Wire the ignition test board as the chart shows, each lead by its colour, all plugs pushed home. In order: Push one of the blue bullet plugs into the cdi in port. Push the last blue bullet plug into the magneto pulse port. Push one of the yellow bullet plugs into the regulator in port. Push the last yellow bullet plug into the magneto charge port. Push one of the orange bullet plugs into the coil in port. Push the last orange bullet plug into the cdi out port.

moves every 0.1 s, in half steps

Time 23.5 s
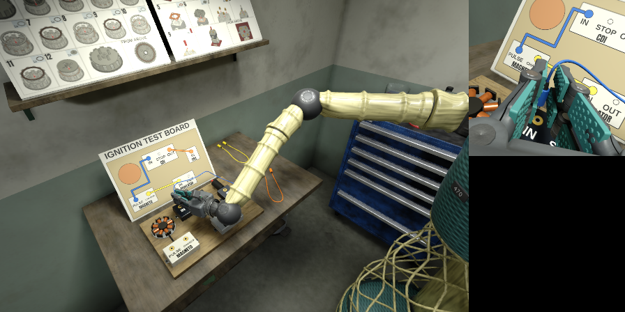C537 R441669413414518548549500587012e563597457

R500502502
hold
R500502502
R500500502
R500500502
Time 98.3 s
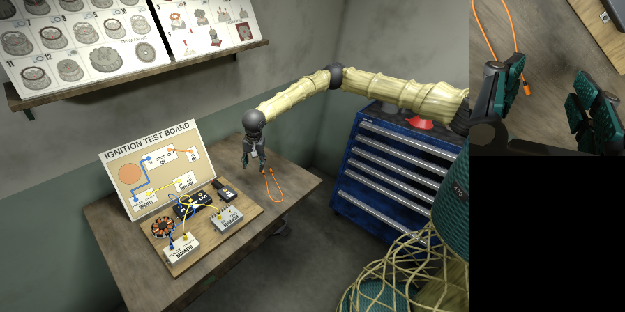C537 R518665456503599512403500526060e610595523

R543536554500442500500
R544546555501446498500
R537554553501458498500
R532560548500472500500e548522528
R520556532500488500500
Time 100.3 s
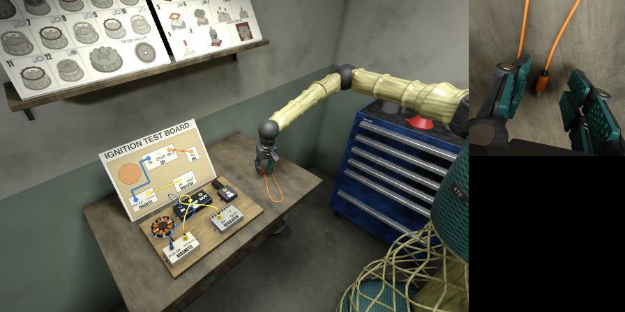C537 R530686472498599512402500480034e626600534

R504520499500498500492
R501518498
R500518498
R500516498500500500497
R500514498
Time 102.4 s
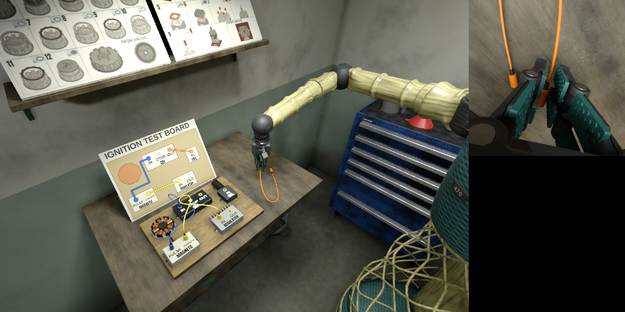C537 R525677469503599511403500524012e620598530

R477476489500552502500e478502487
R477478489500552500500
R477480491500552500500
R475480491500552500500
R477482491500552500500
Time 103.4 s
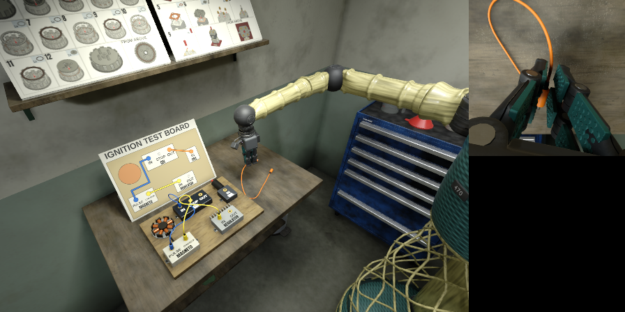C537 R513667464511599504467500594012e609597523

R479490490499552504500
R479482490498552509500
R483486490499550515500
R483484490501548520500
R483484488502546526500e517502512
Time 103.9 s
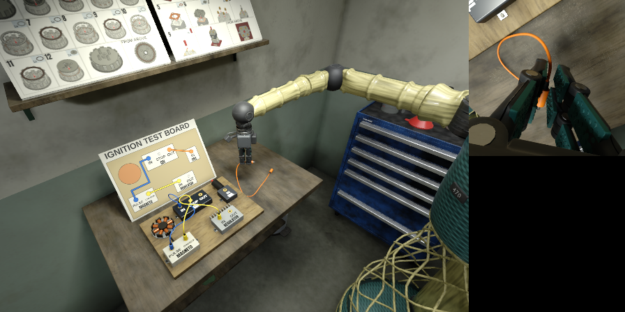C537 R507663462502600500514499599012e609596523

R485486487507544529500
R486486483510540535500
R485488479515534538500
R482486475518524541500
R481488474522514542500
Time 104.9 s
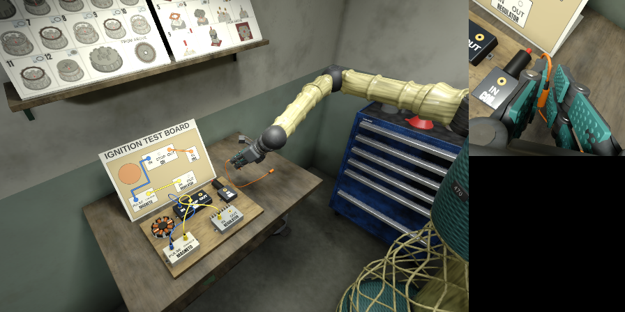C537 R498658450438570535549500587012e608598522

R482504467527498547500e471532474
R482506467527500547500
R480512466526500549500
R477520464527500547500
R475524465527500545500
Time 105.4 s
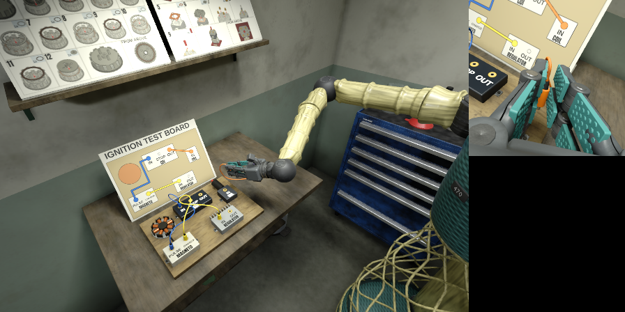C537 R492660441416528546548500588012e599607513

R475532465524500540500
R476540467517500531500
R482540477510500516500
R489534490
R498520499
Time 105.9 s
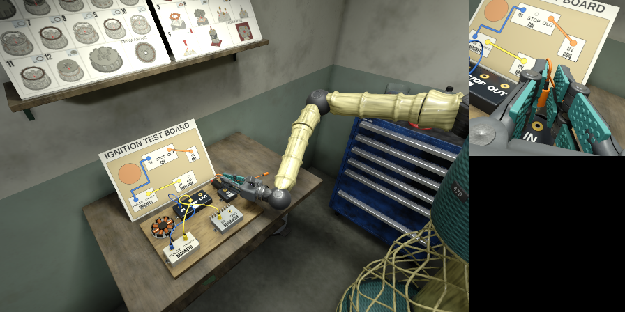C537 R487669435412503548548500588012e590617502

hold
hold
hold
R503510503
R504520509
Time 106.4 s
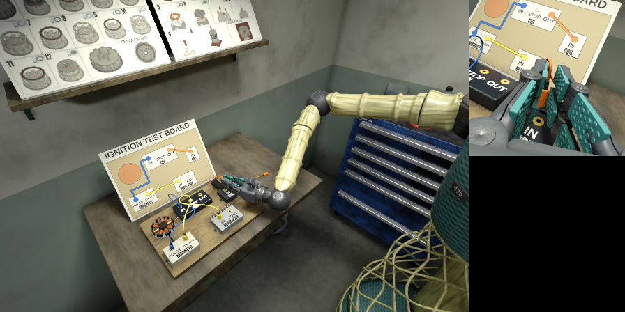C537 R487672435412503548548500588012e590618502

R504520509
R503516503
R502514500
R500512498
R500510498
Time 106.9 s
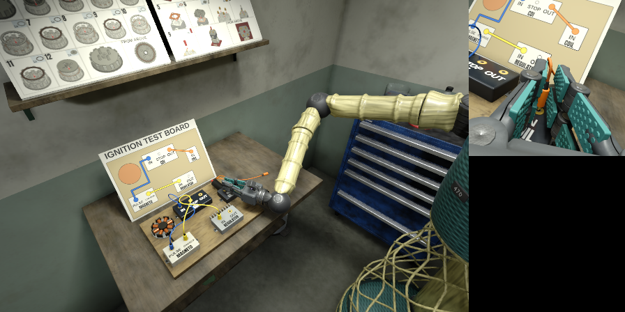C537 R487676436413503548548500588012e591620502

R500510498
R500514498
R500516498
R500518498
R500520498
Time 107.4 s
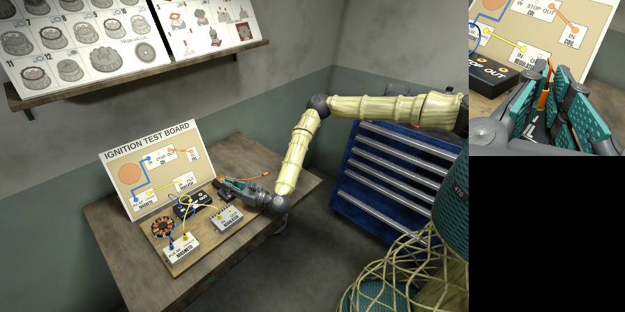C537 R488678436413502549549500587012e591621501

R500520498
hold
hold
R500506498
R500502498497500497512
R500500498
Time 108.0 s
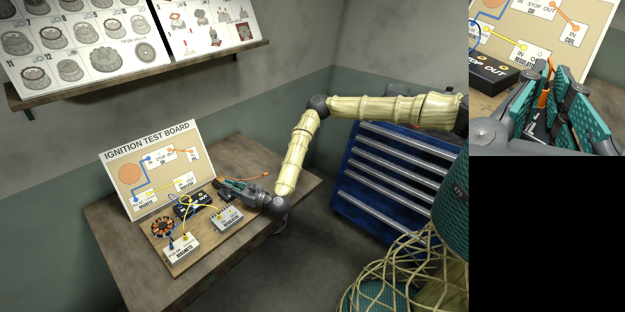C537 R488679436413503549549500587017e591622501

hold
hold
R503498497
R515496492
R527492485
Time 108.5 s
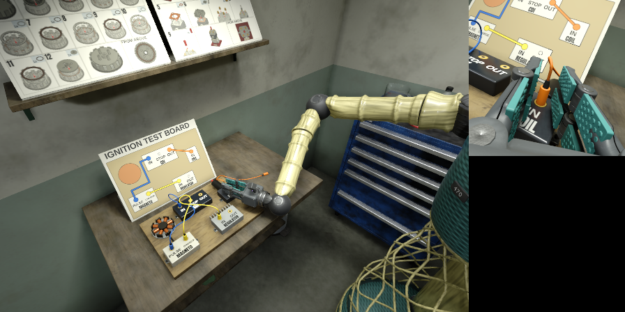C537 R489678435413504548548500587024e591621501

R544482475
R550472470
R540460478499498496500
R525448492496496491500
R518430506491490479500
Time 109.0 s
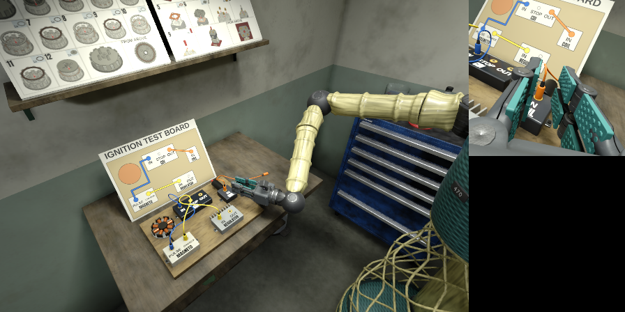C537 R499670430412507547547500588024e593617505

R523420517484484469500
R528424530483480463500
R530438540484478459500
R530456550485478454500
R533472554485476454508
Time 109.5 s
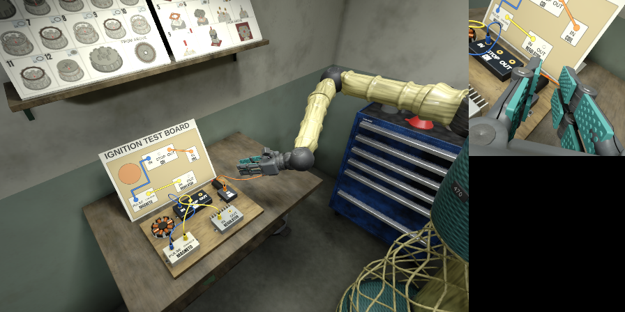C537 R506653438414543528531499595024e611597524

R533482554487476454500e591452563
R533492554489476451518
R530502550491476451500
R530510548492476450511
R530516548497476451500
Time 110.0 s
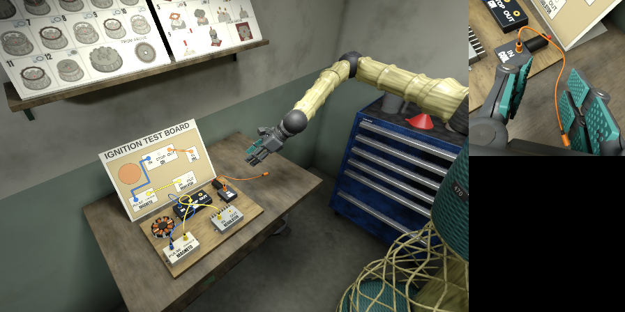C537 R515652452437577506509499600052e631586536

R529522547499478451510
R529530545499478451500e507492503
R529536545501476451510
R530546542505478450500
R530552538507478451500
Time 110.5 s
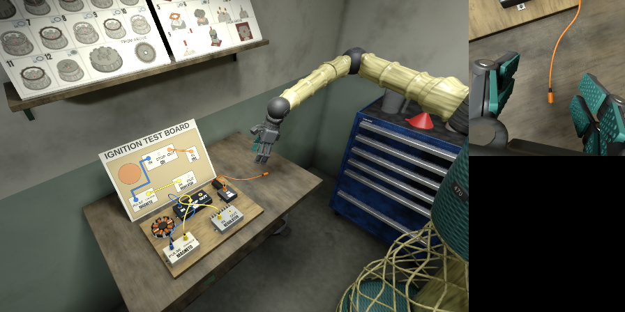C537 R523660464475597497487500599072e632583536

R529562534507478453500
R528570532510480456500
R525576527510484465500
R519576520508486473500e462522480
R513562511505492485500e476524487
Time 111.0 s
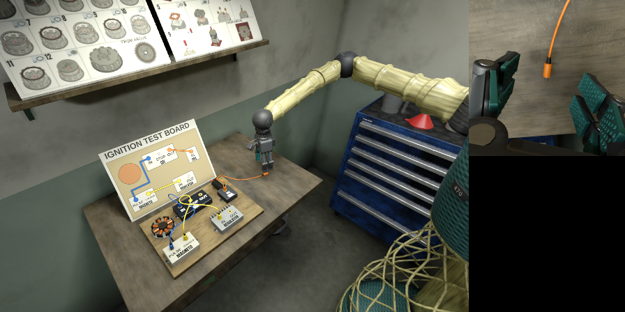C537 R530678472510600502470501596072e622586531

R507542504e490516494
R504520501e495508497
Re500502500
R500498498
hold
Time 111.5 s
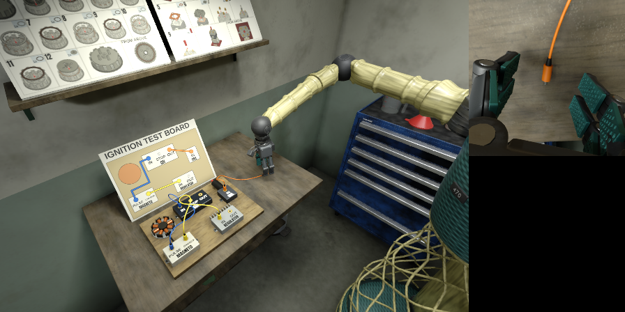C537 R531684472512599503470501595072e621588531

R498500499500498500462
R488510493502484500500
R478520487502474500460
R482522486502480500475
R492520494500490500496
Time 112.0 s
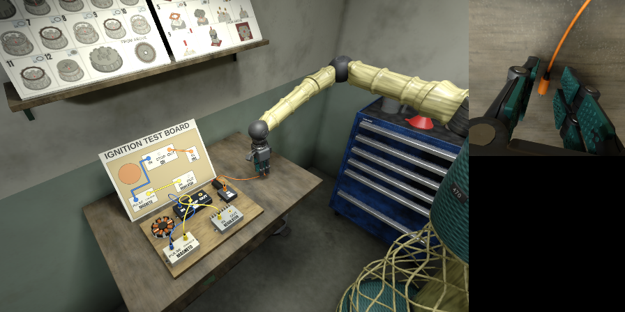C537 R528688471512599506457500590029e616589528

R500518500
R502518501500500502497
R500516498
R499512496
R500508498
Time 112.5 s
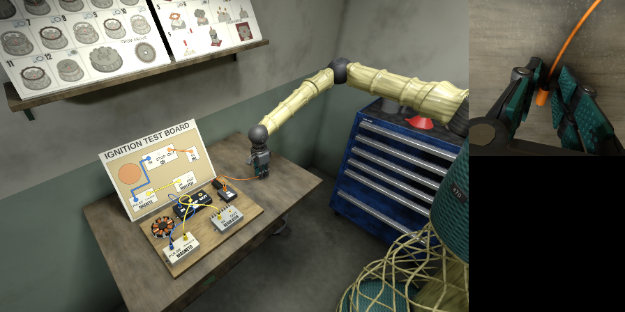C537 R527692470511599506456500590024e615591527

R502508500
hold
hold
R500506500500500498476
hold
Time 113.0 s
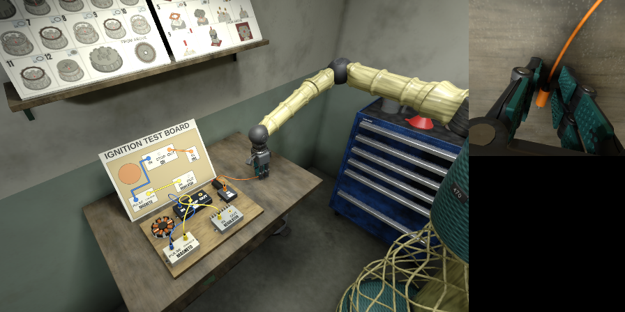C537 R527692470511599505456500590023e615591527

R500506500502500500500
hold
hold
hold
R498478499
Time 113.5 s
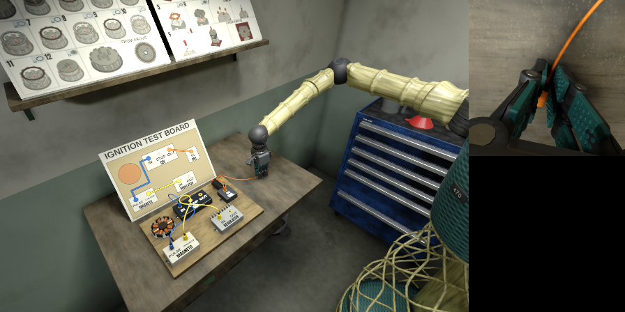C537 R528692470511599505456500590012e615591527

R494448493500502502500
R486414485496506509500e519476512
R478398476492512518500
R466400471490518527500
R459414466487522532500
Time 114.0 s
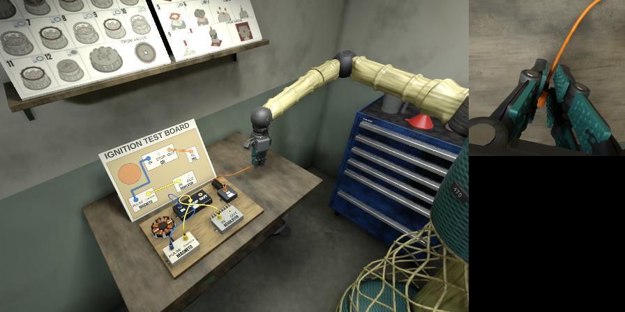C537 R521670465495600500466499594012e620584530

R454430463486522536500
R450440462489524540500
R448448461489524542500
R448458461492526543500
R446468461494526545500e493510496
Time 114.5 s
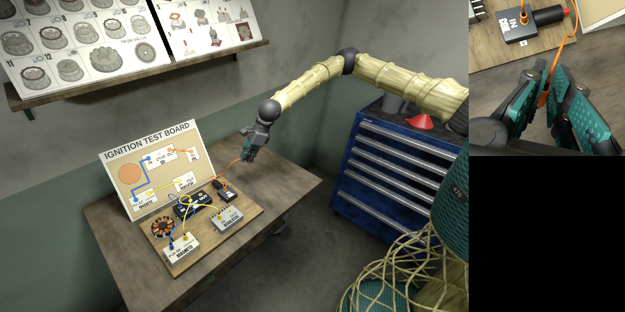C537 R508656455459591496489499599012e623581532

R445474459496526544500e484516492
R443480460498526544500
R441484460500526545500
R441492460503526547500
R441496460505526546500
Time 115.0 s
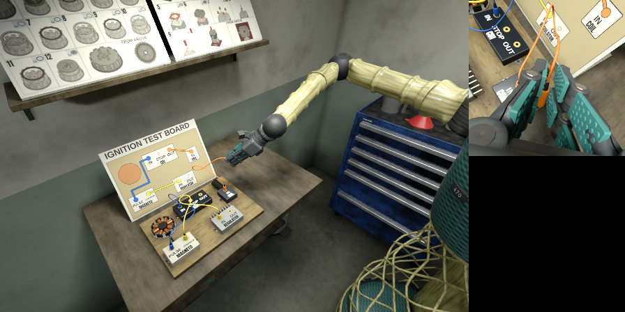C537 R492651446428569510513500599012e615586527

R437502459508526543500
R433508458510526543500
R430514457512526542500
R430522457513524540500e417564419
R426532458513524538500
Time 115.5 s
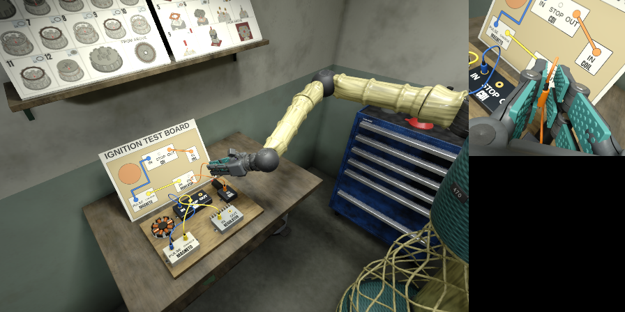C537 R473654435413537533536500593012e595598510

R425544462515522536500
R435558468512516526500
R449564475508510517500
R470556486504504509500
R488542494
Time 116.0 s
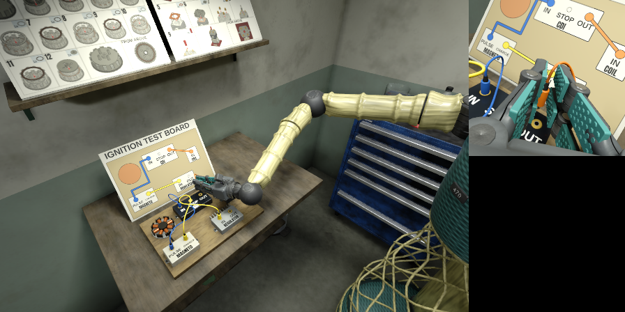C537 R459668429413519545546500589012e581612490

R498524499
hold
hold
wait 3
R500500502
hold
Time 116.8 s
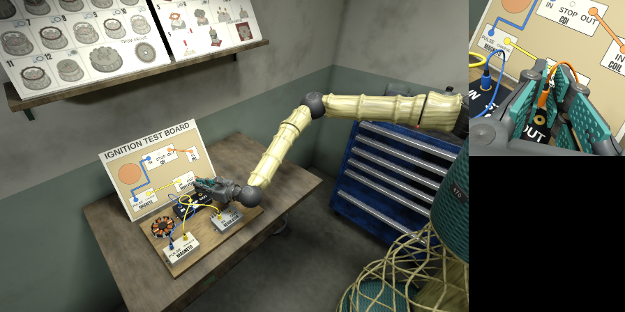C537 R459670429412519544545500589012e580614490

hold
hold
R505508505
R510518508
R508520506
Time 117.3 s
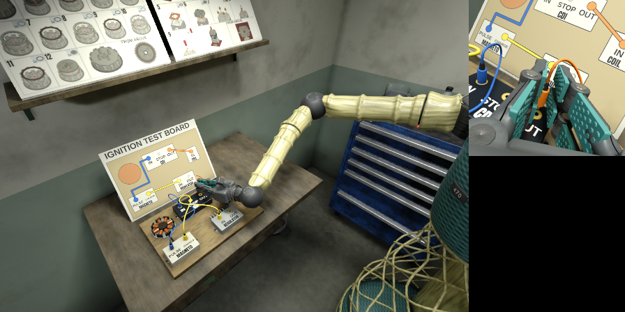C537 R461673431412519544545500589012e581615490

R502514501
R500512498
R500512498
R501512498
R506512499
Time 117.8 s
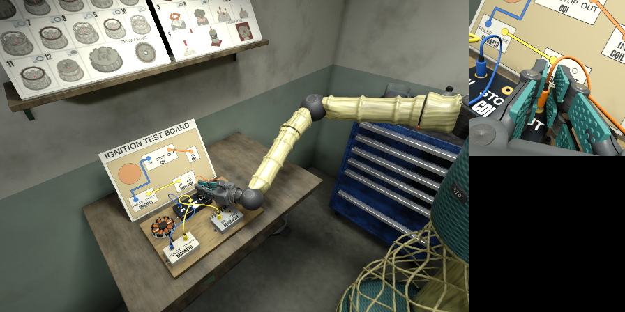C537 R461676431412518545545500589012e581617490

R505516497
R507520496
R505522497
R506524499
R504524499
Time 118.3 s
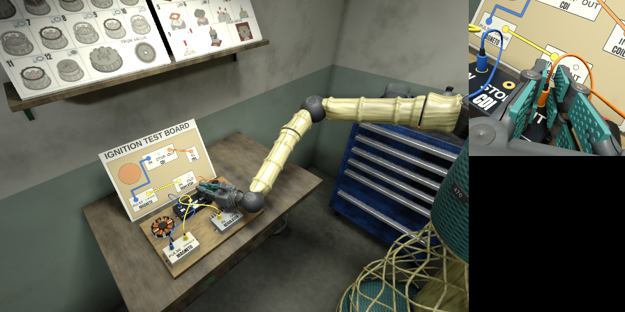C537 R461678430412517545545500589012e581618489

hold
R502516500
hold
R502514500
R502508500
R502502500499500496512
hold
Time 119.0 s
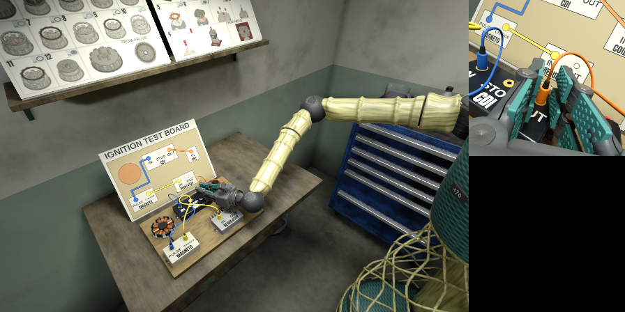C537 R461678430412518545545500589024e581618489

hold
hold
R502498500
R513496493
R529490485
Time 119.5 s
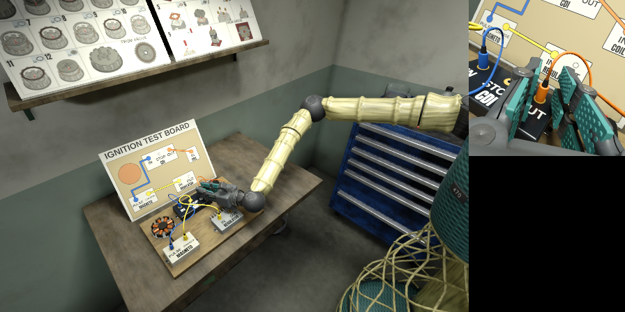C537 R463678429412519545545500589024e581618490

R546482477
R551472474
R542462476500500498500
R527448483499502496500
R522426491492502485500
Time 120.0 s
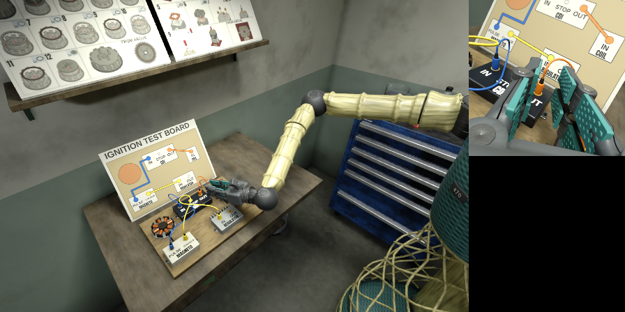C537 R474668424413522545546499589024e583613493

R525410492486500475515
R527404494482500467500
R528410496481500461540e517440531
R532416497480500459532e516444525
R537420500481500461539
